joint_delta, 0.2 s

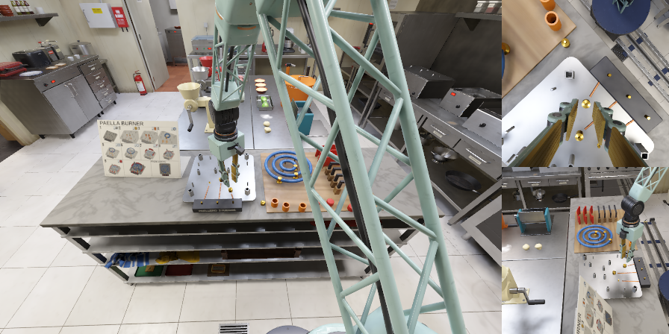R joints -24 36 112 0 32 164, 673 285 105, 0 0 -100, -64 77 0, 32. Torso joints 169. Camera 64 208 726, 74 -2 -67, -3 -100 0

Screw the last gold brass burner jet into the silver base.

R506486506498512335506
